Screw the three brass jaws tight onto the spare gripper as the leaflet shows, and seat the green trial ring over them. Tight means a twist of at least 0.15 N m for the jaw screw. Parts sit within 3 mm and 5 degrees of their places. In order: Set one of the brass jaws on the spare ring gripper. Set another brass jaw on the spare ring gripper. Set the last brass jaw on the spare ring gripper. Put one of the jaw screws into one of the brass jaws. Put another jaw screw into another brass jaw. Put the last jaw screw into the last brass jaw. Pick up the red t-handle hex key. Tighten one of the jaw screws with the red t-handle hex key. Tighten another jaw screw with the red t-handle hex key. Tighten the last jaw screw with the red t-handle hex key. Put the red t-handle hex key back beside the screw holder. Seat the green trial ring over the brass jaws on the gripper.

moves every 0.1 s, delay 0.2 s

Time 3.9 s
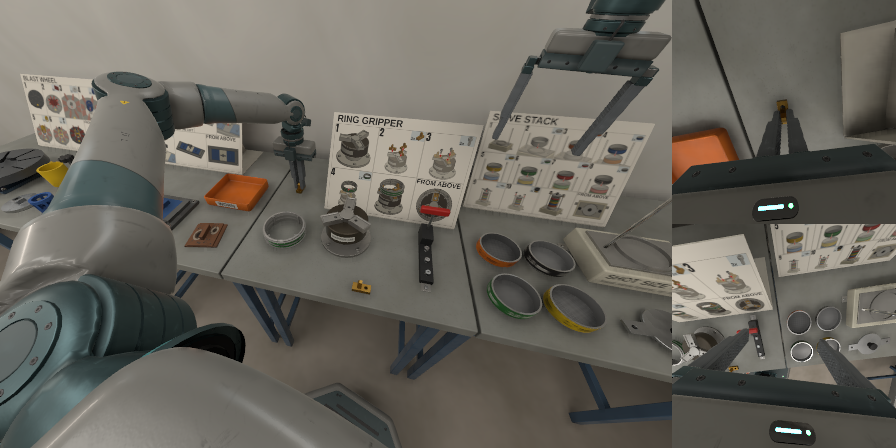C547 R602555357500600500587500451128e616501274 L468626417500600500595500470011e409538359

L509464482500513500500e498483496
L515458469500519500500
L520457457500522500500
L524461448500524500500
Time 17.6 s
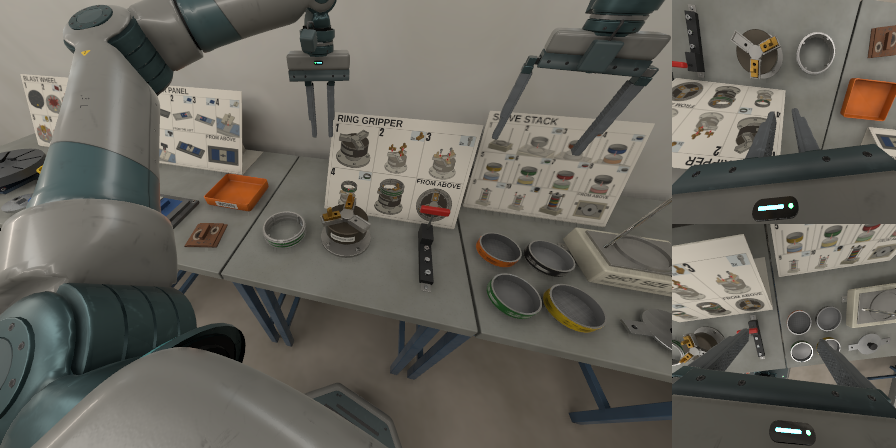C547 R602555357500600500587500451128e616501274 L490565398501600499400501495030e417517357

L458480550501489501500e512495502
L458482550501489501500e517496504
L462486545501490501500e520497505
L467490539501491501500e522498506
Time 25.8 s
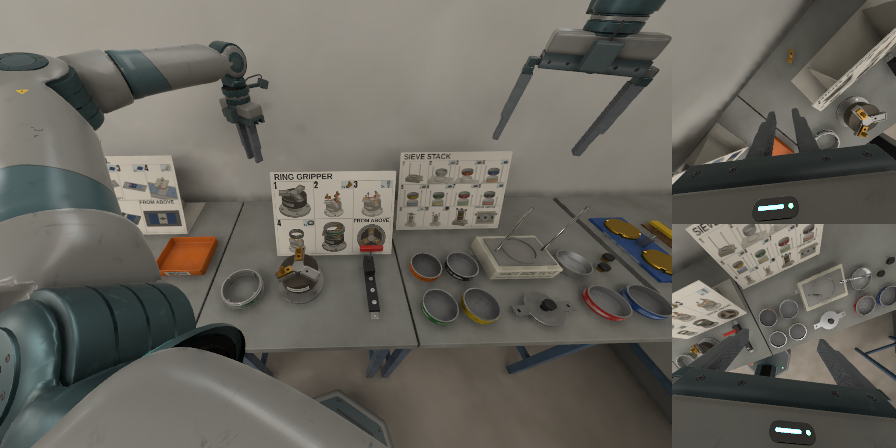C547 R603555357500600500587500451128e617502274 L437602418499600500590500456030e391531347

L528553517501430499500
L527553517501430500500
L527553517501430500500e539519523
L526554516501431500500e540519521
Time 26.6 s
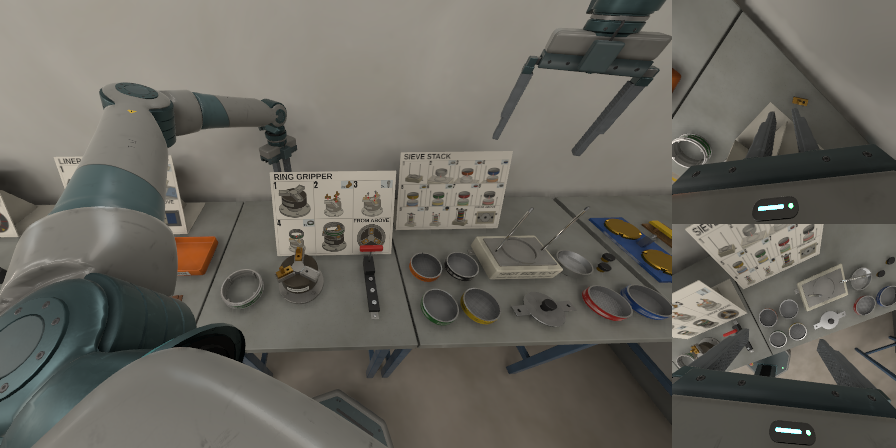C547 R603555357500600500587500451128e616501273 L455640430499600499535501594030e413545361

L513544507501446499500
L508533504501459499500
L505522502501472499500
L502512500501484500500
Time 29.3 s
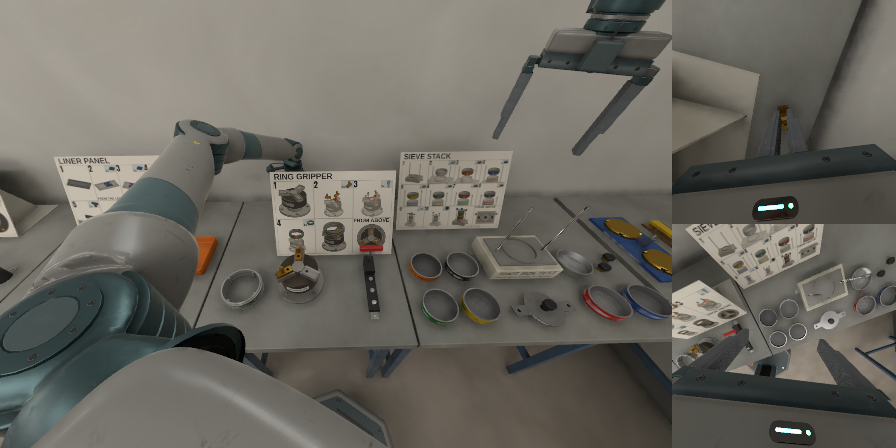C547 R602555357500600500587500451128e616501273 L461665433500600500460500591011e425560365

Re498502503 L500444498e491469498
L500434498e491464496
L500427498500500500500
L500425498
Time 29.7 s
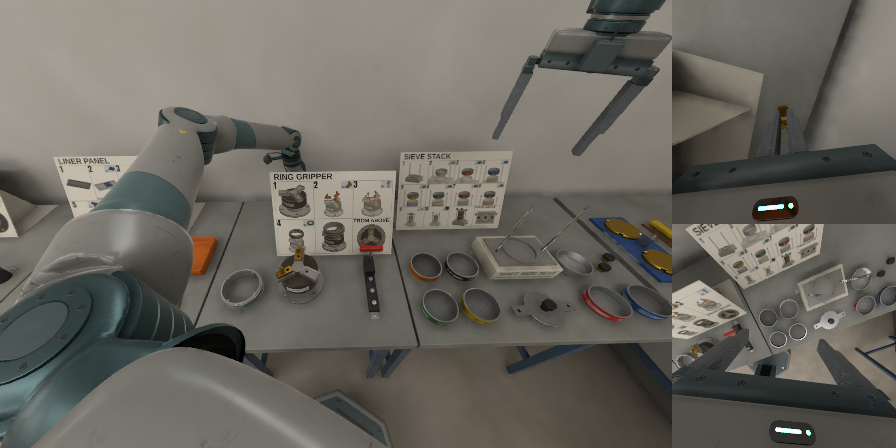C547 R602555357500600500587500451128e617501273 L461648433500600500460500592011e421551364

L501425498
L501425498500501500500e498469496
L500427498500505500500e502469497
L500429496500511500500
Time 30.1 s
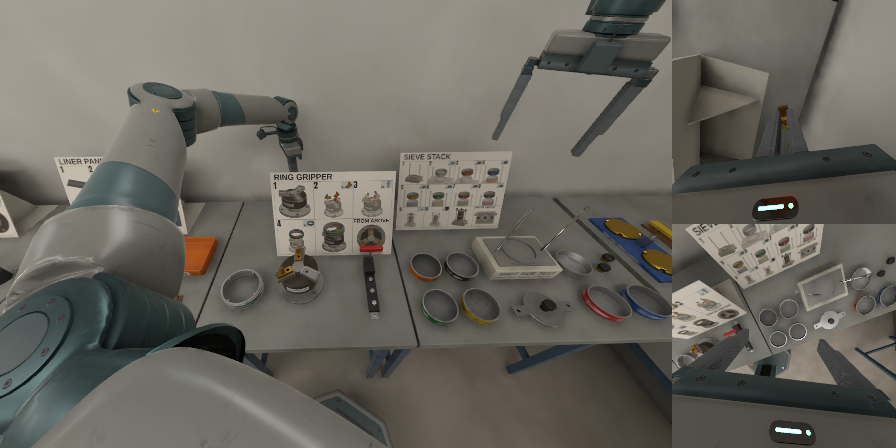C547 R602556357500600500587500451128e617501273 L461627433500600500460500592011e416540362

L502436490500524501500
L504443482500536501500
L507452468500548501500e486481490
L510459455499555500500e479484487
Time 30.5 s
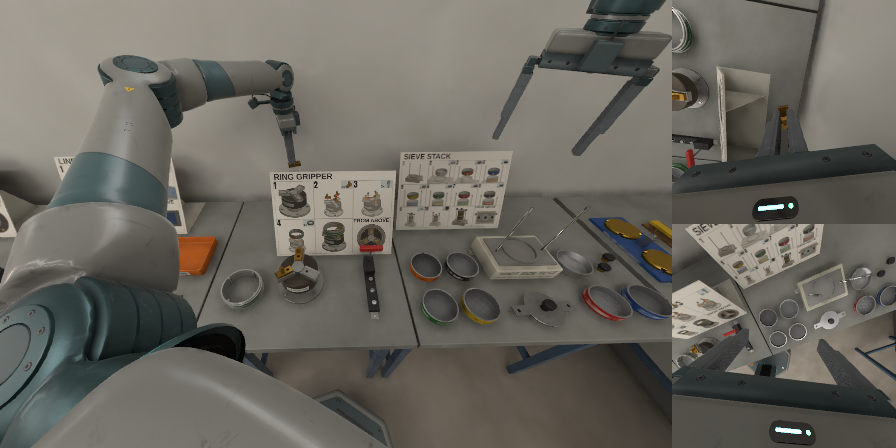C547 R602555357500600500587500451128e616501273 L462605431500600501481499598011e414531359

L512469442499561500500e473489485
L514479434499564500500e472496486
L515490429499566501500e473499486
L516498427499566501500
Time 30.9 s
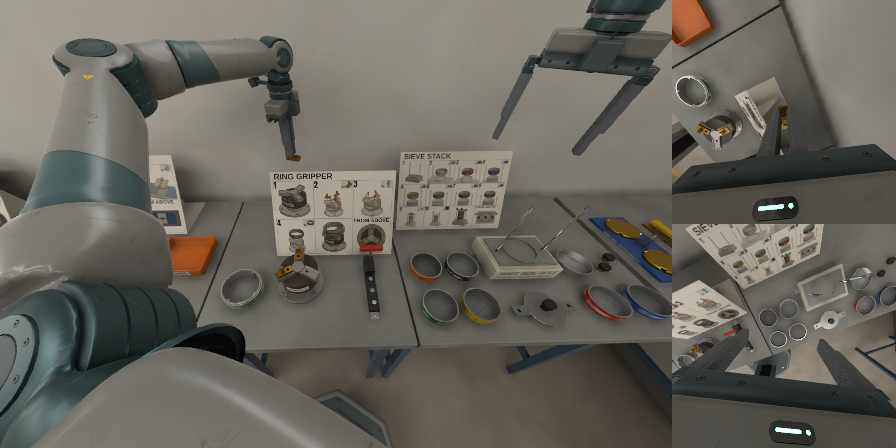C547 R602555357500600500587500451128e616501274 L465594416500600501544499590011e404526354

L517505427499566501500
L517510427499567500500
L516514427498567500500e487508494
L515519428498567500500
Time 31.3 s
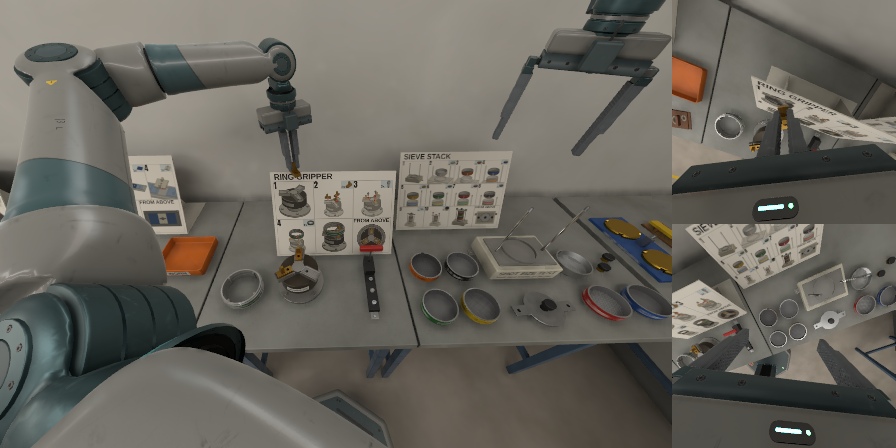C547 R602555357500600500587500451128e616501274 L471596390500600501596500527011e396528350

L515523429499567501500
L516527431499567500500
L516531432499567500500e505510505
L515535434499567500500e508510507
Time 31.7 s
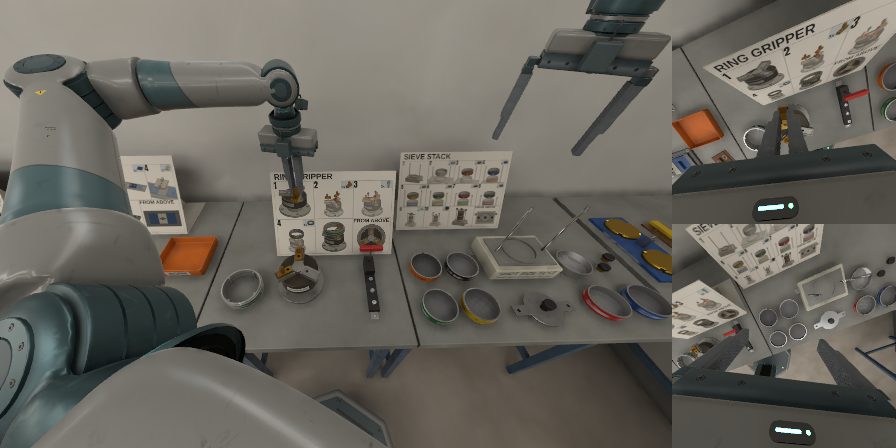C547 R603555357500600500587500451128e616501274 L475602371500600501593501462011e393531349

L514539437499567500500e514510510
L513543440499567500500
L512548446499566501500
L510551453499563500500
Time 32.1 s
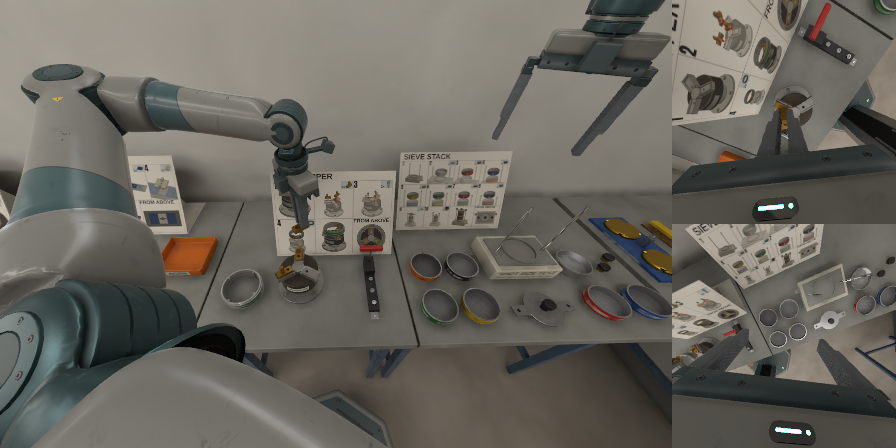C547 R602555357500600500587500451128e616502274 L479615351500600501541501409011e396534351

L508551464499558500500e523521516
L506547474499551500500
L504537484500539500500
L502526490500527500500
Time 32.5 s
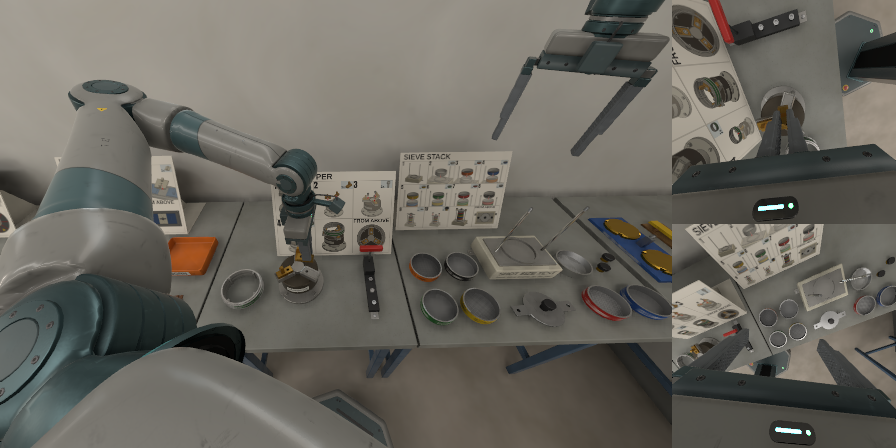C547 R602556357500600500587500451128e616502274 L482632338500600500475500403011e403542357

L501514495
hold
L500501498500502500500
hold
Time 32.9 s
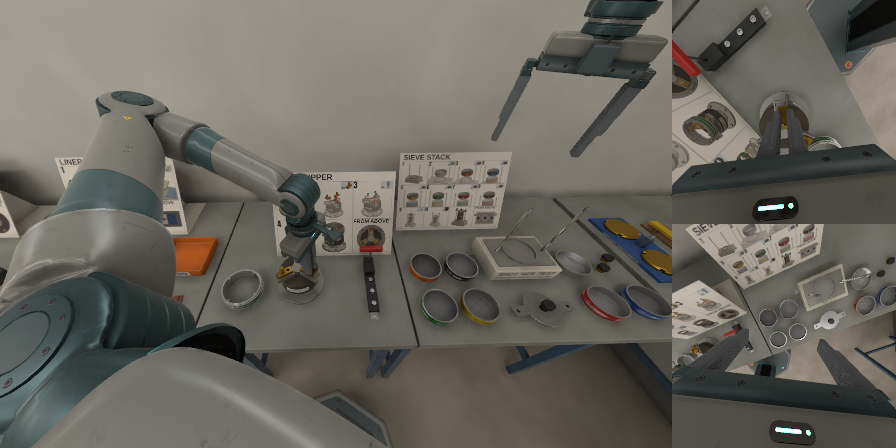C547 R602556357500600500587500451128e616502274 L483639336500600500453500412011e405545358

hold
hold
L502499501
L503499503
L503502503
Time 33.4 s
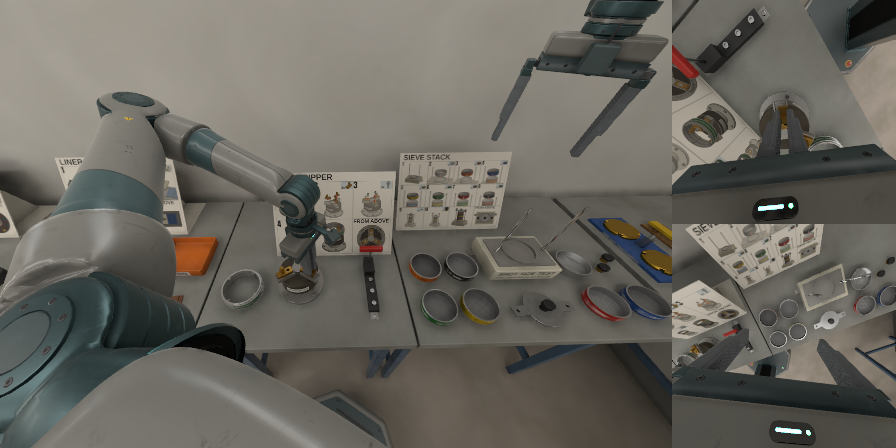C547 R602556357500600500587500451128e616502274 L483639336500600500453500412011e405545358

L502506501
L501509500
L500510499
L500508499
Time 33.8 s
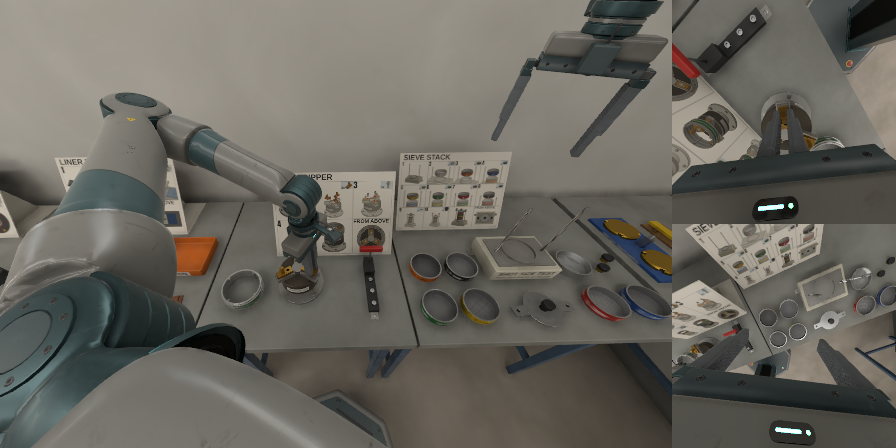C547 R602556357500600500587500451128e616502274 L483642337500600500453500412011e406546359

hold
hold
hold
L500501498500500500519
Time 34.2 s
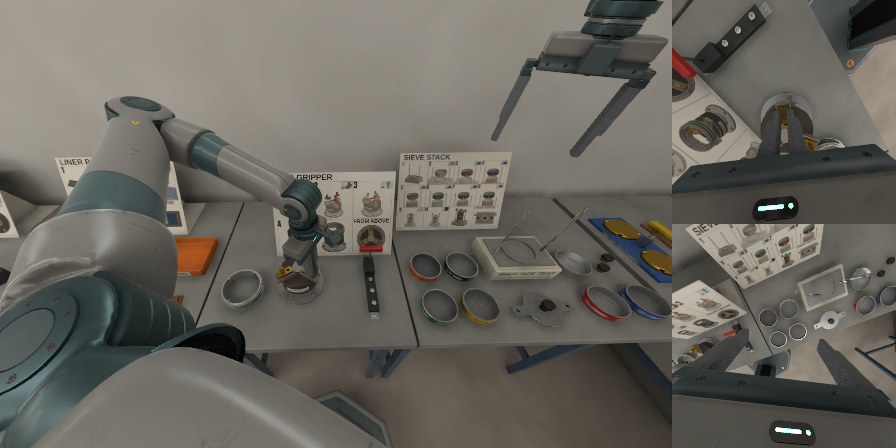C547 R602556357500600500587500451128e616502274 L483643338500600500453500412011e406547359

hold
hold
hold
L501497499
L501494499
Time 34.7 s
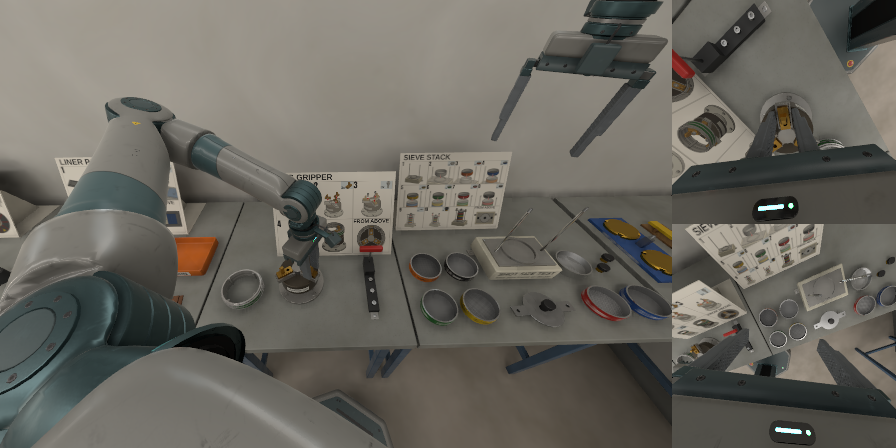C547 R602556357500600500587500451128e616502274 L483644337500600500453500412030e406548359

L501488499
L501480498
L502474497500499500495
L510475495e510483503
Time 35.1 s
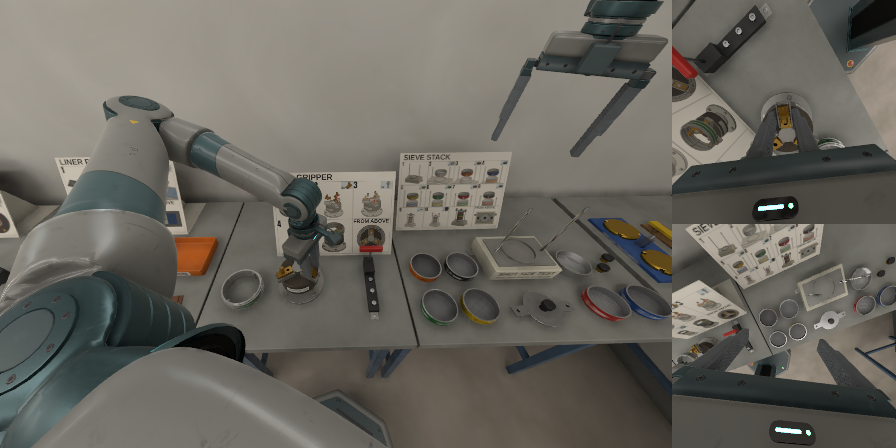C547 R602556357500600500587500451128e616502274 L483641337500600500453500412030e406546358

L520480492500497500500
L534492487500496500500
L546503484500495500500
L554515481500494500500
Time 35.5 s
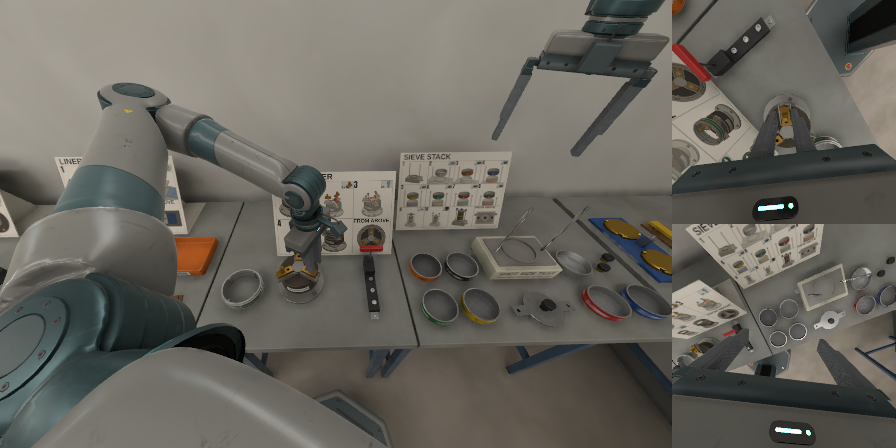C547 R603555357500600500587500451128e616502274 L490634335500600500456500410025e412541361

L558522480500493500500
L557528479500493500500e578519516
L556532479500493499500e576524510
L553537480500493499500e570529506
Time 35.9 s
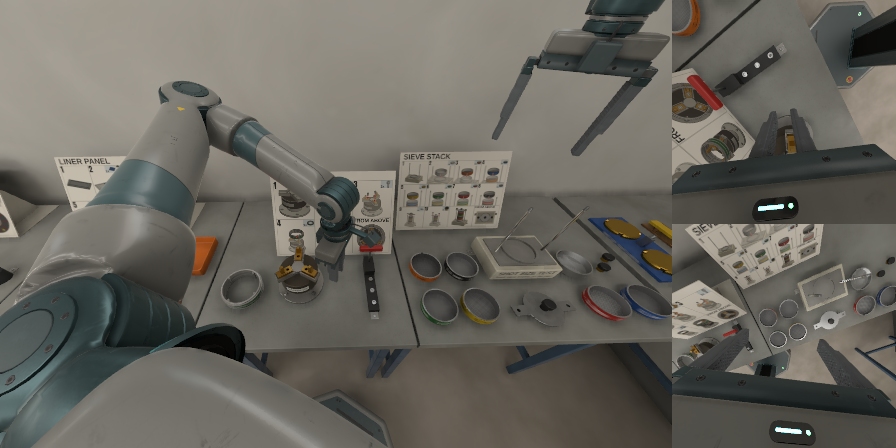C547 R602555357500600500587500451128e616501274 L508641329499600500462500407025e436545367

L550540481500493499500e562534502
L541540484500493499500e552535498
L531538488500494499500
L519530493
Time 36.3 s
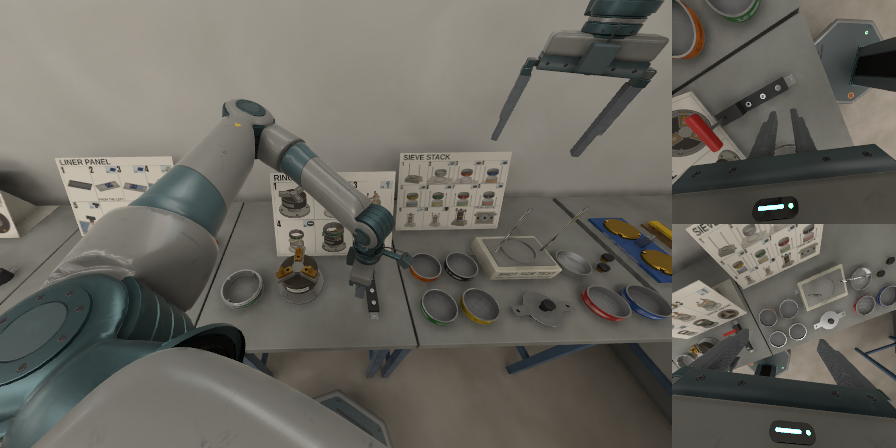C547 R602556357500600500587500451128e616502274 L522653324499600500469500405025e457555369

L510522495500497499500
L504512497
hold
hold
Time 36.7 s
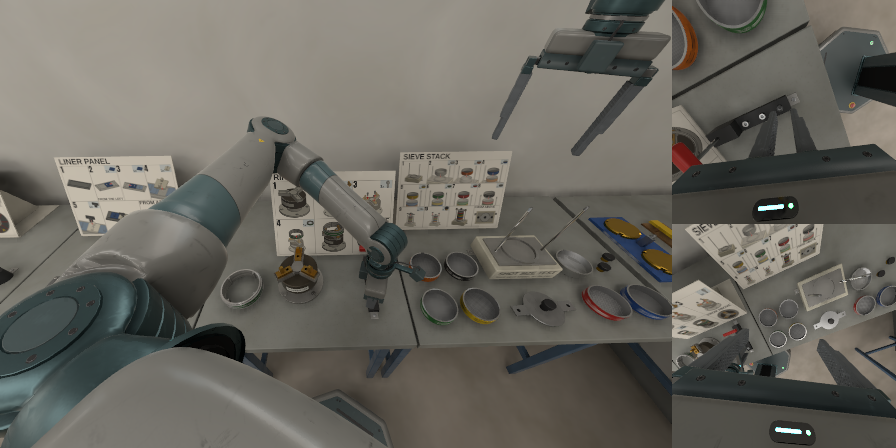C547 R602555357500600500587500451128e616501274 L527661322500600500473500404025e463561368

hold
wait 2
L501499502
L503500505
L503504505
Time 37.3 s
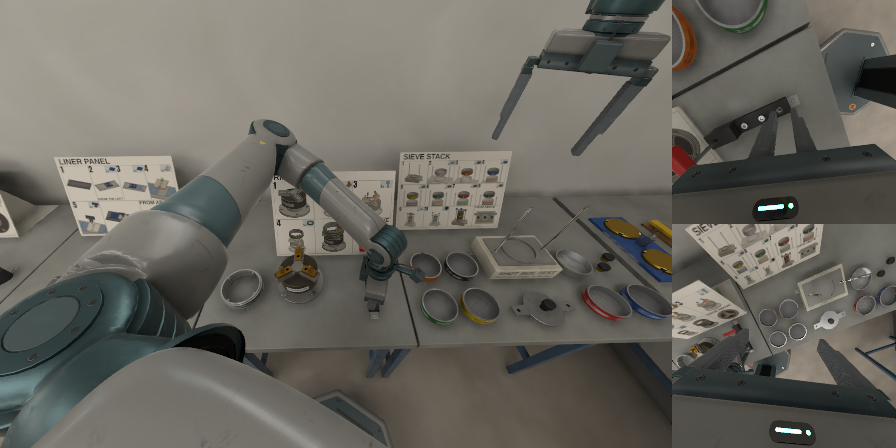C547 R602555357500600500587500451128e616501274 L528661323500600500473500404025e463562368

L502509503
L500511500
L500511500
hold
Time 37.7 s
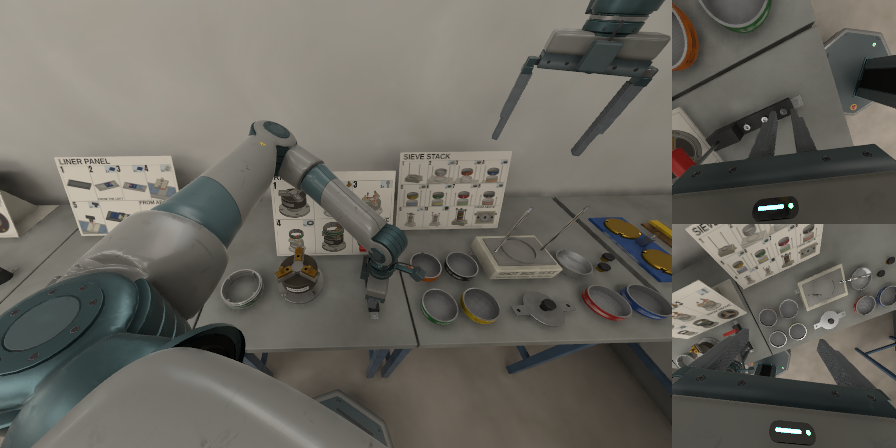C547 R602555357500600500587500451128e616501274 L528664324500600500473500404025e463563367

L500503499
hold
L500500499501500500475
hold
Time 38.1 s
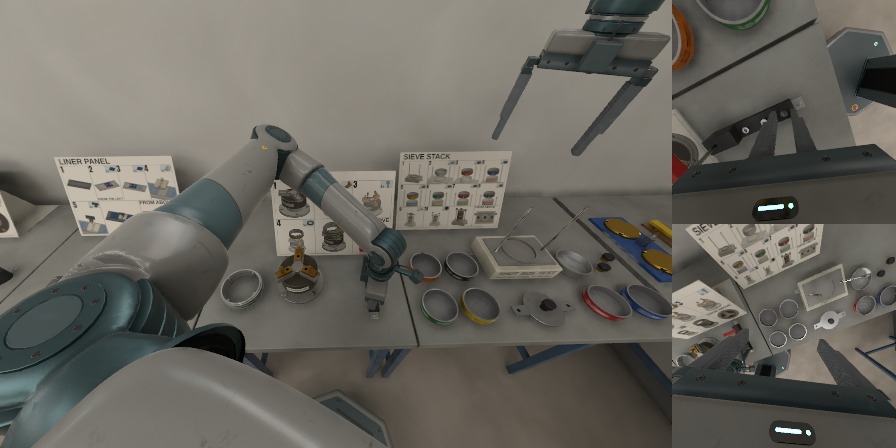C547 R602555357500600500587500451128e616501274 L528666324500600500473500404025e464565367

L499499499
hold
hold
L500494499
L500489499
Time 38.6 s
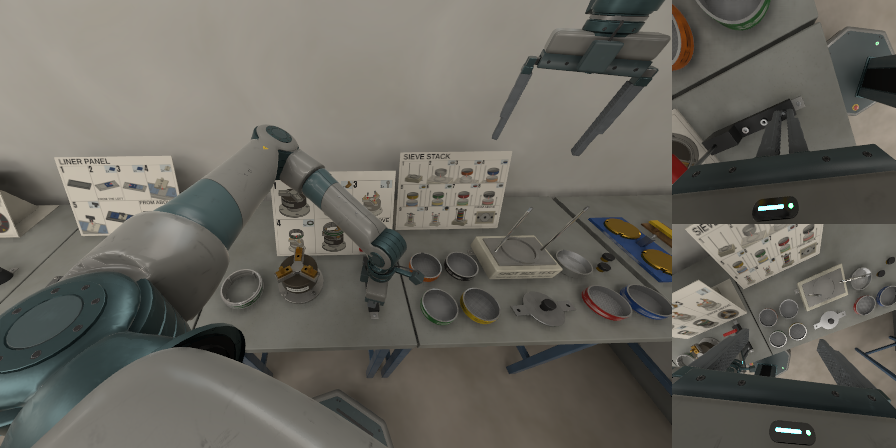C547 R602555357500600500587500451128e616501274 L528666324500600501473500404012e464565367

L498480499500501500500
L495473500
L487464503500502500500e484473503
L479458505500503500500e474467504
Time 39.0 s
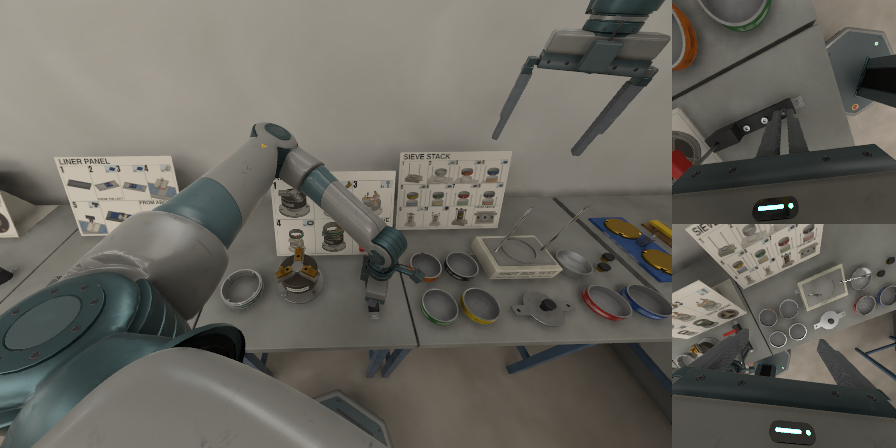C547 R602555357500600500587500451128e616501274 L528662324500600501473501404012e463561368

L469452509500505500500e460460503
L462449511500506500500
L457448512500506501500
L454449513500506501500
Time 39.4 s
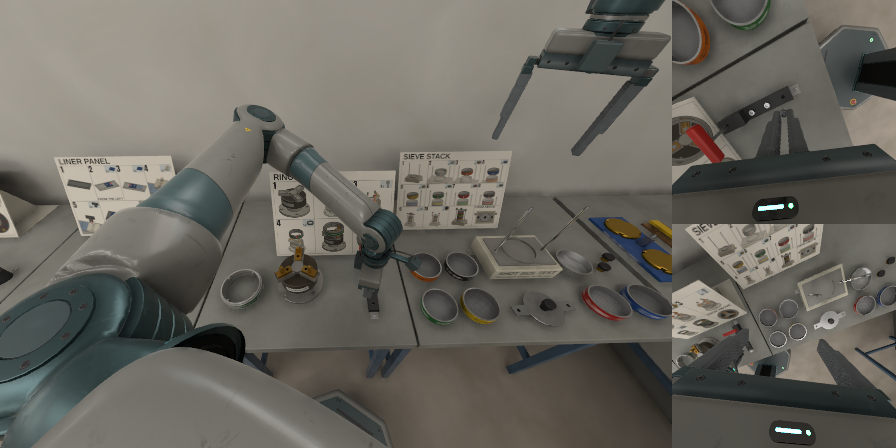C547 R602555357500600500587500451128e616501274 L519646327501600501468501405012e451549369

L452451514499505501500
L450453514499505501500
L448457515500505501500
L446462515500506501500e428483476
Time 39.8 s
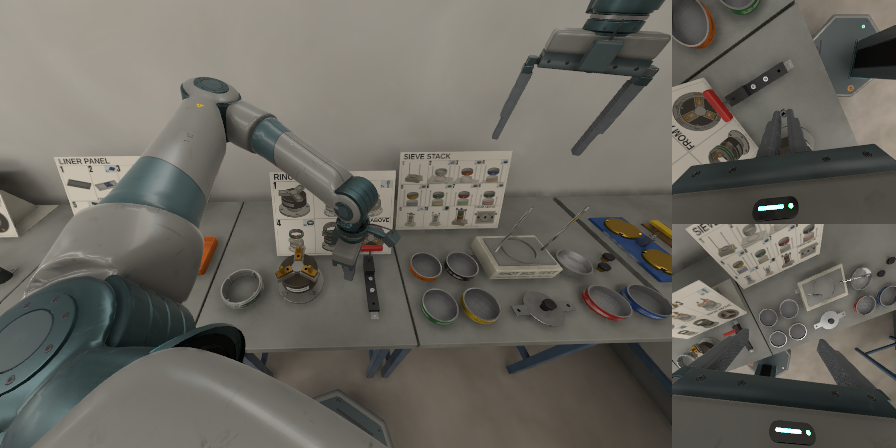C547 R602555357500600500587500451128e616501274 L504630332501600500462500407012e430538366

L447474515500506501500e432492474
L451487514500505501500
L458505512500504501500
L467519510500504501500
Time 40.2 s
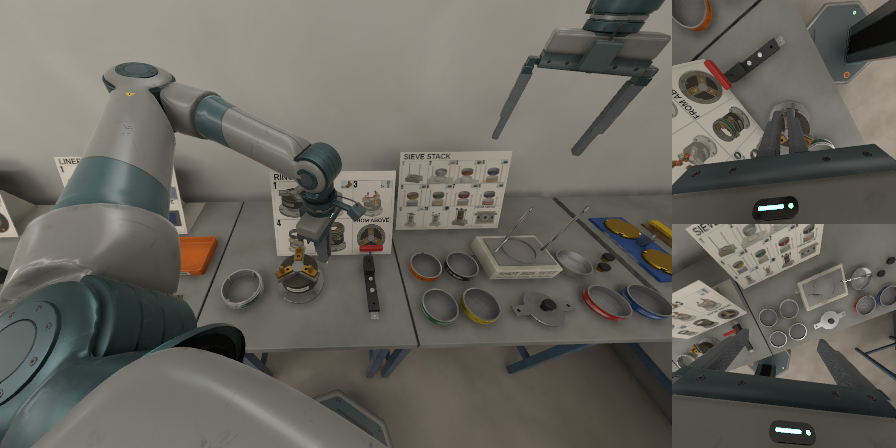C547 R602555357500600500587500451128e616501274 L488620337501600500456500410012e407535358

L477532507500504501500
L486537504501503501500
L493533501501503500500
L497524499
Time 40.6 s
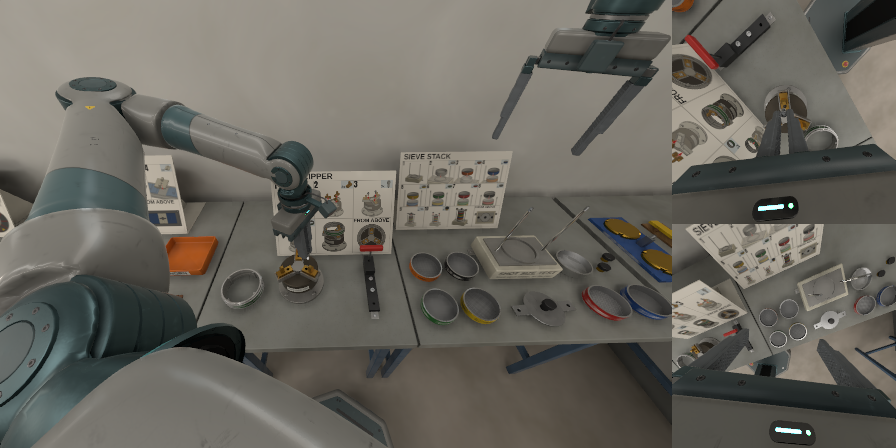C547 R603555358500600500587500451128e616502274 L479627340500600499453499412012e397541354

L499513499
hold
hold
hold
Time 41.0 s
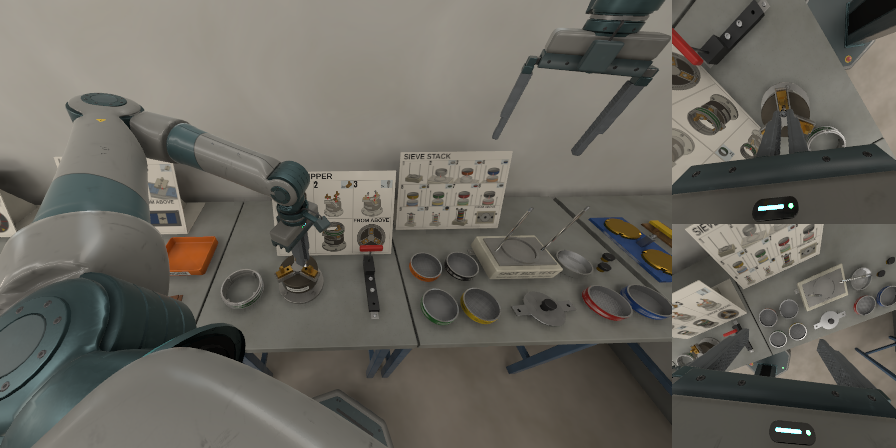C547 R602555357500600500587500451128e616501274 L478635340500600500451500413012e397545354

hold
L501503498
L501507498e506500503
L501511498
L501512499
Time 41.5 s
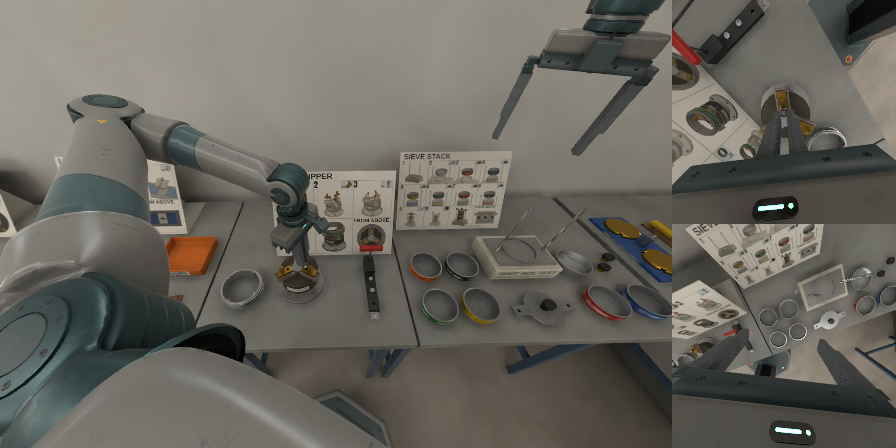C547 R602555357500600500587500451128e616501274 L478636340500600500451500413012e397545354

hold
hold
L500501498
hold
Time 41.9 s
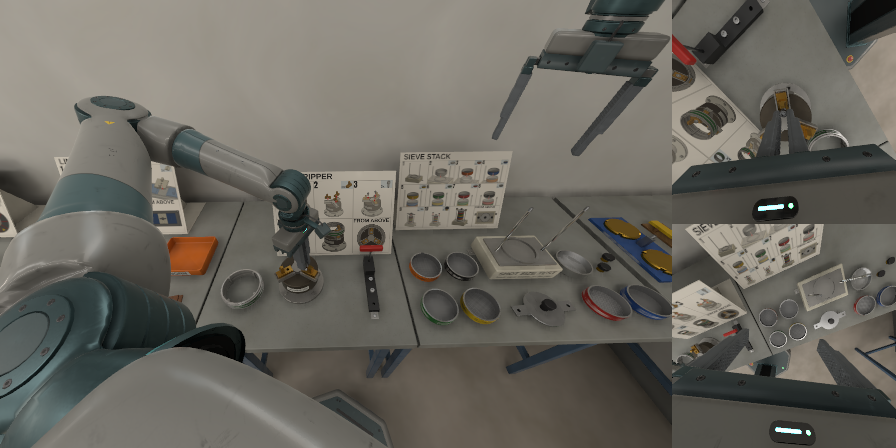C547 R602555357500600500587500451128e616502274 L478640341500600500451500413012e398546355

hold
hold
L500503499
L500506499500500500513
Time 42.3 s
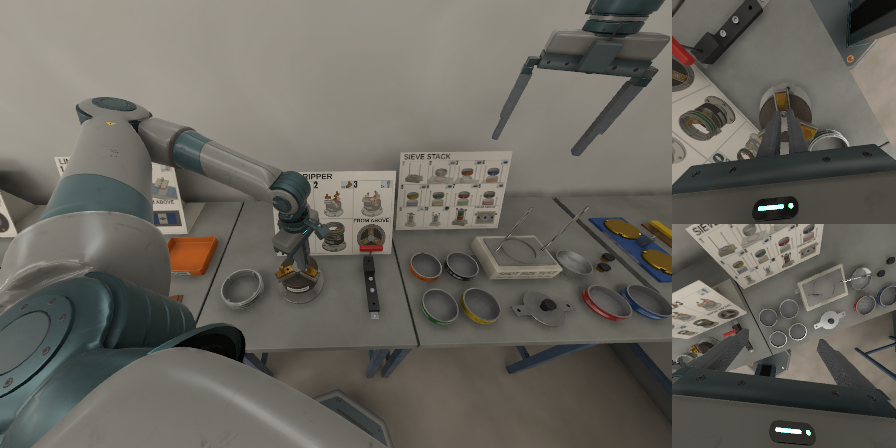C547 R602555357500600500587500451128e616502274 L478640340500600500451500413012e398546355

L500506499
L501503499
hold
hold
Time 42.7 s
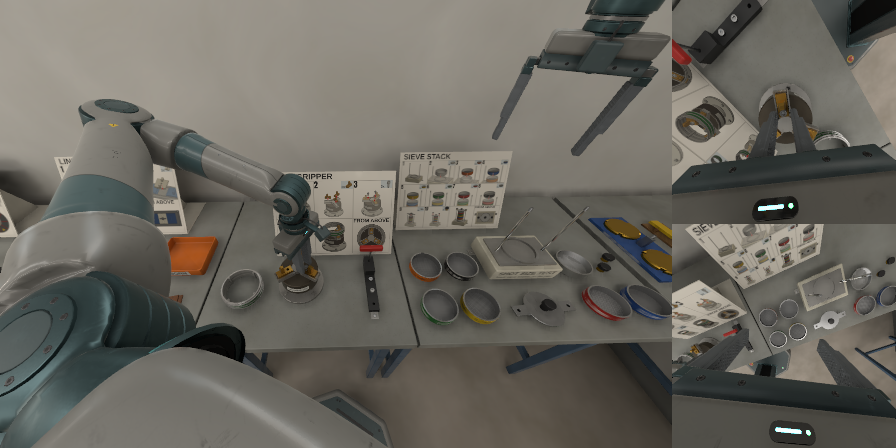C547 R602555357500600500587500451128e616501274 L478642340500600500451500413025e398547355

L500494498
L500488498
L502477498500498500500
L505470498500497500500
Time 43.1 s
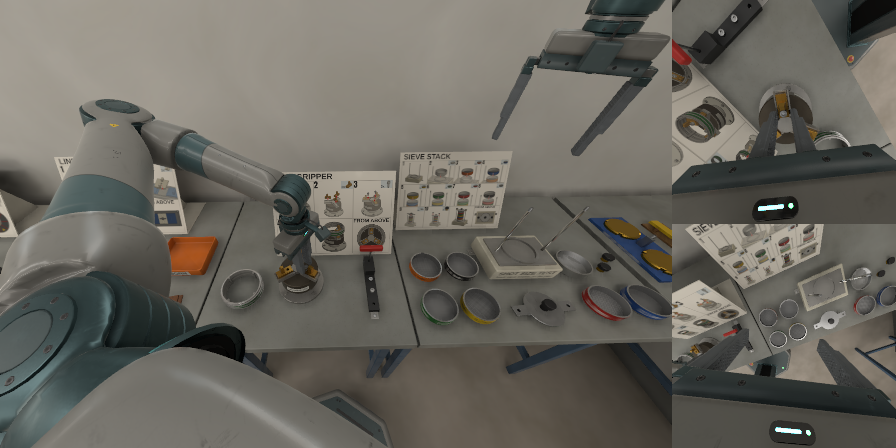C547 R602555357500600500587500451128e616501274 L478640340500600500451500413025e398547355

L514471497500494500500
L525479496500492501500
L540494494500489501500e549491524
L552508493500487500500e565496528
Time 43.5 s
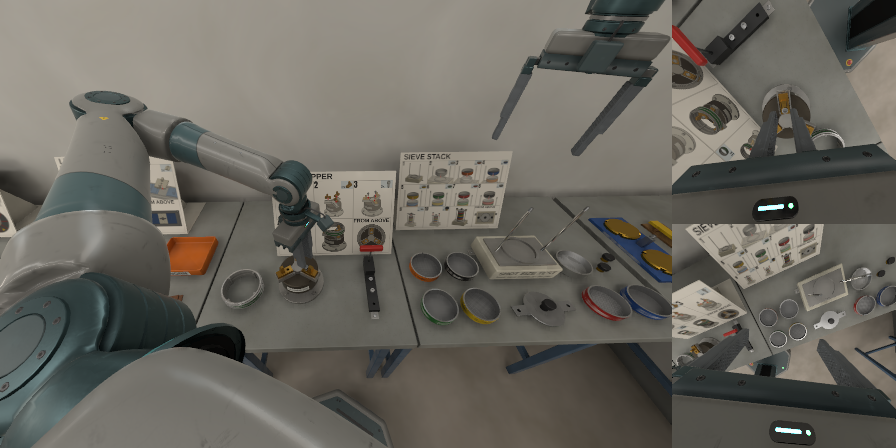C547 R603555357500600500587500451128e616502274 L482632340500600500456500410025e401543356

L560521491500484500500
L562529490500483500500
L562534489500483499500
L561537490500483499500
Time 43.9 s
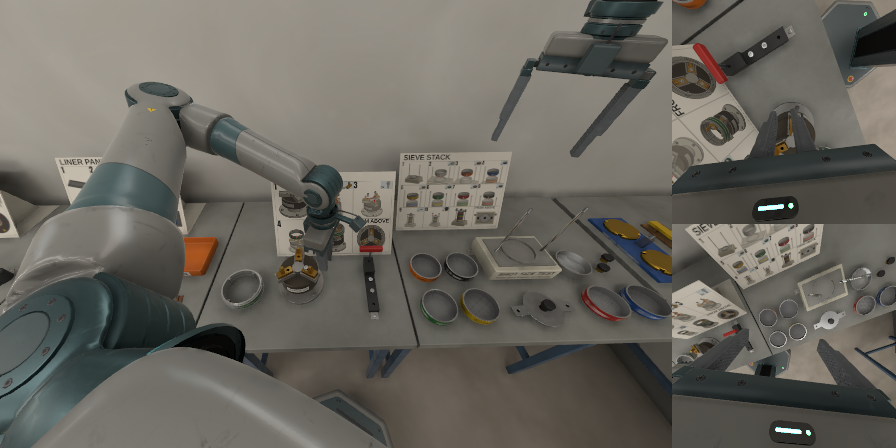C547 R602556357500600500587500451128e616502274 L501639338499600500474500404025e423544365

L560540490500482499500
L558541491500482499500e567531505
L552539492501484499500e559531501
L543535493501487499500
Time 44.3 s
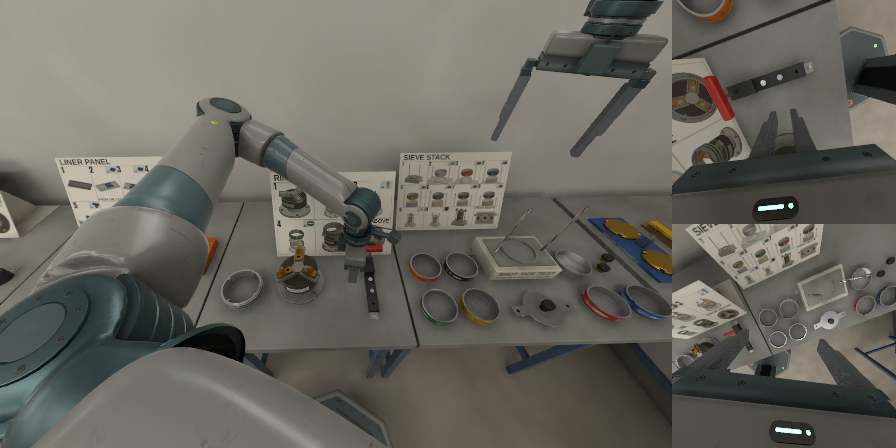C547 R602556357500600500587500451128e616502274 L518650335499600500491500400025e447553369

L531527495501490499500
L519519497500493499500
L510510498500496499500
L504504499
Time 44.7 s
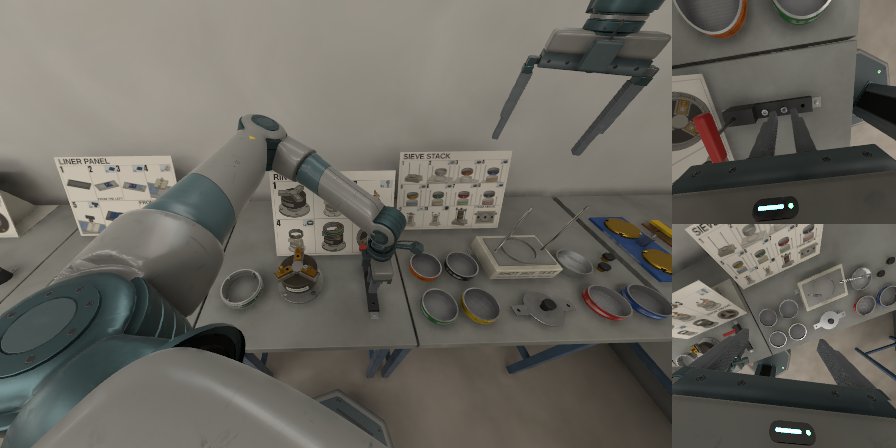C547 R602555357500600500587500451128e616501274 L530660333499600500504500400025e460561368

hold
hold
hold
hold
hold
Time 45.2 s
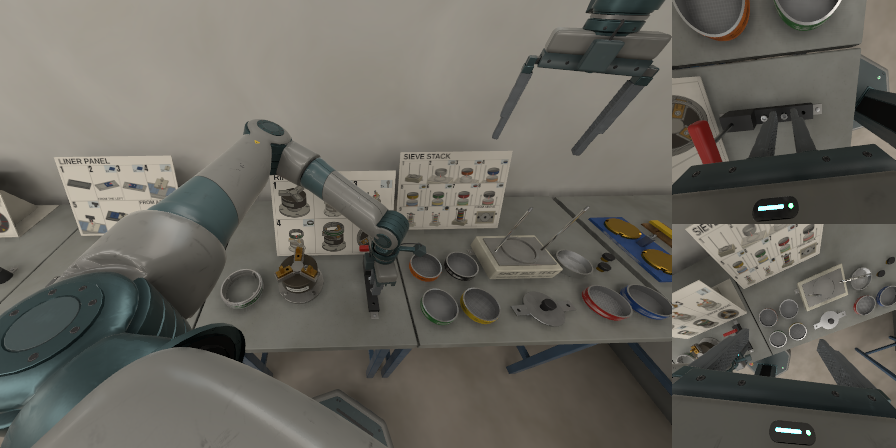C547 R602555357500600500587500451128e616501274 L531661333500600500505500400025e461562368

hold
L499499499
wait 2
L499504500
L499509500
L499512499
L499511499
hold
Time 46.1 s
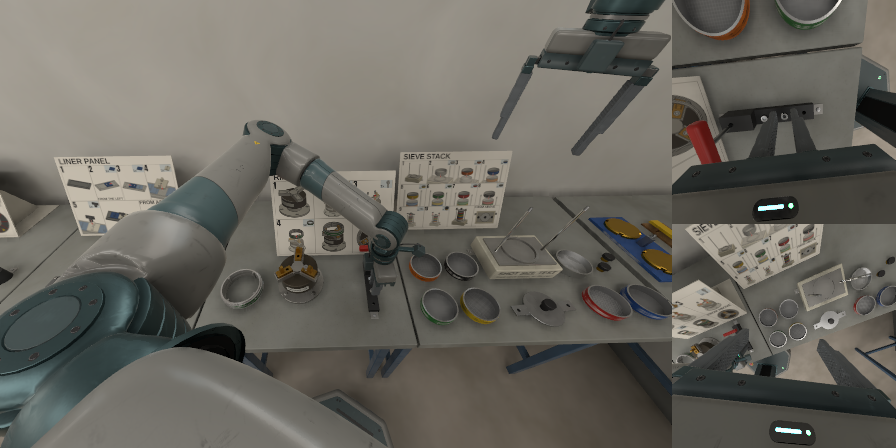C547 R602555357500600500587500451128e616501274 L531663334500600500505500400025e460563368

hold
hold
L500500499500500500475
hold
